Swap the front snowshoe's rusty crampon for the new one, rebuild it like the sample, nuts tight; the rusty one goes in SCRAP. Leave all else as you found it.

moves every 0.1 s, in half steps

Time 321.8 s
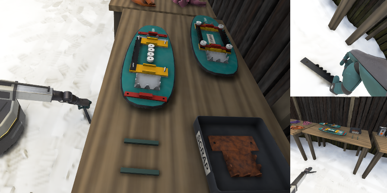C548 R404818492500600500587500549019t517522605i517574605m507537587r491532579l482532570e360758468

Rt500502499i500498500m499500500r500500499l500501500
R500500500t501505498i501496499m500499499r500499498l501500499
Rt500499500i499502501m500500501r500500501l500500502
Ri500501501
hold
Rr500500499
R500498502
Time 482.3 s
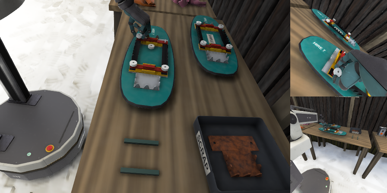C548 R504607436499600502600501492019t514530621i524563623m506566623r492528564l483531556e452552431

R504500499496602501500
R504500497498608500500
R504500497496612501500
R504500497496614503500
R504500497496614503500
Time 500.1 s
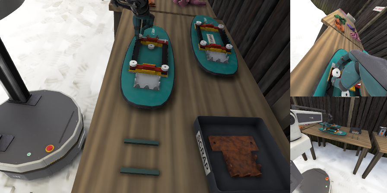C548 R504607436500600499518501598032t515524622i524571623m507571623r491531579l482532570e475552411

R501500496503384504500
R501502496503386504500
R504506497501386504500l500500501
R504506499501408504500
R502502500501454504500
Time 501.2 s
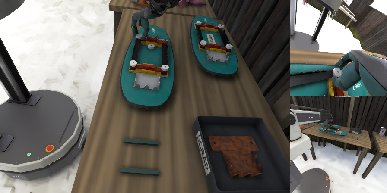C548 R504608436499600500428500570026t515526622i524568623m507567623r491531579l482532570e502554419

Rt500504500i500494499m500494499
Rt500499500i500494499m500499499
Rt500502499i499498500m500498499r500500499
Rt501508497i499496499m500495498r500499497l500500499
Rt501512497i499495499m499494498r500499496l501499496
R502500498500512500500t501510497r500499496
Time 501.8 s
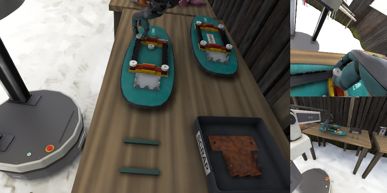C548 R504608436499600500429500571021t515528621i524564623m506564623r492531576l483531568e502554419

R502498498500536500500r500499496l502499496
R500498498500564498500i499494499r500499496l502500496
R500500500500590498500t502509498m500494498r500499496l501500496
R500500500500608500500t502511497i498493498m500493498r500499496l501499496
R500500500500612500500t502513496i498493498r500499496l500499496
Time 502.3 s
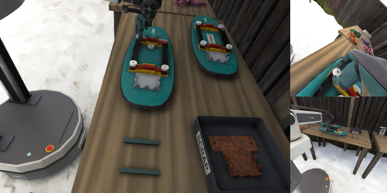C548 R504608436499600499499501600020t514529621i524564623m506564623r492529571l484530561e487554411

R500500500500612498500t503514496i498492498r500499496
R500500500500614498500r500499496
R500500500500614498500r500499496l500501498
R500500500500614498500r500500496
R500500500498612498500
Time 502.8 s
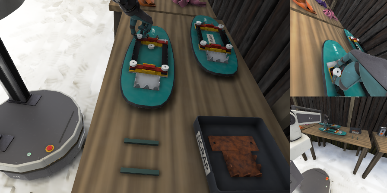C548 R504608436498600500587502548020t514529621i524564623m506564623r492528566l483531557e460553417

R500500500498606498500
R500500502498600498500
R500500502498598498500m500493497r500501497
R500500500498598498500
R502500500498602498500
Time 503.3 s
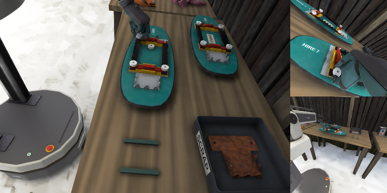C548 R504608436499600501590502457020t514530621i524564623m506564623r492529564l483531557e453553437

R502498500496610501500
R502498500496614501500
R502500500496614501500
R502498500498612500500
R502498500498614500500
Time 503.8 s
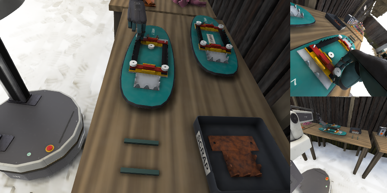C548 R504608436501600501506501400020t514529622i524564623m506564623r492529564l483531557e472553455

R502498500498614502500
R502498498499610504500
R502498498499574504500
R502498500500530502500
hold
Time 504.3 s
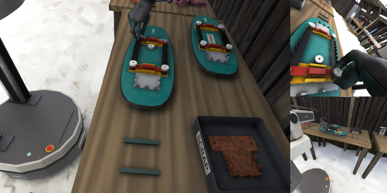C548 R504608436500600500443500418020t514530622i524564623m506564623r492529564l483531557e493554455

hold
Rt502510497i499492498m500494498
Rt501504499i500497499m500497499r500500499
R502496498500498500500t500499500i500501500m500501500r500499500l499500500
R502492498500494500500r499500500l499500500
R502492498500480500500t500499500r500501500l501500500
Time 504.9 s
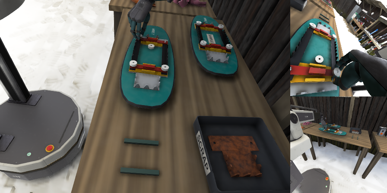C548 R504607436500600500446500416023t514528622i524566623m506566623r492529564l482531556e493553455

R500494498500458500500t500499500i500501500m500500499r500501500l501500500
R500496500500426500500t500498500i500502500m500502500
R500500500500400500500t500496500i500504500m500504500
R500500500500388500500t500497500m500504500
R500500500502386500500i500503500r500500503l500500502
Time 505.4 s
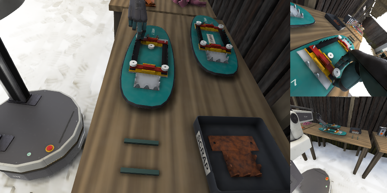C548 R504607436499600500526501404031t514524622i524570623m506571623r492529565l483531556e473552456

R500500498502386500500r499501507l500500508
R500500498502386498500t501500500l500499508
R498500498502386498500r500500503l500501508
R498500498502386500500r500501503
R500500498502392500500r500501503l500501503
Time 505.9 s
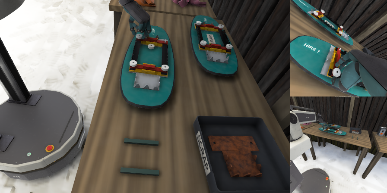C548 R504607436498600499595502468032t515524622i524571623m506571623r492530573l482531565e453552438

R501500496504398497500r499501503l500501502
R501500496504400499500r499501503l500501502
R501500496504402499500l500501502
R502500498504398499500r500500502l500501502
R502500498504392501500
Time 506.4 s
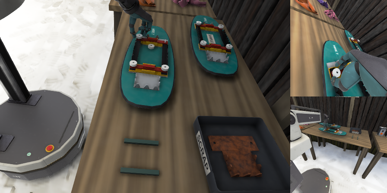C548 R503607436499600498580502560032t515524622i524571623m506571623r491532577l482532568e459552418

R502500498504388501500l500500502
R503500495504386501500
R504500497503386504500
R502500498503386504500
R502502498503384504500
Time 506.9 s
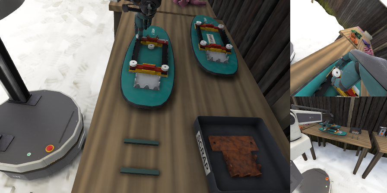C548 R504607436500600499486501599032t515524622i524571623m506571623r491531578l481532570e487553411

R504504497501384504500
R504504497501408504500
R502502498501454504500
hold
R500500498500498502500
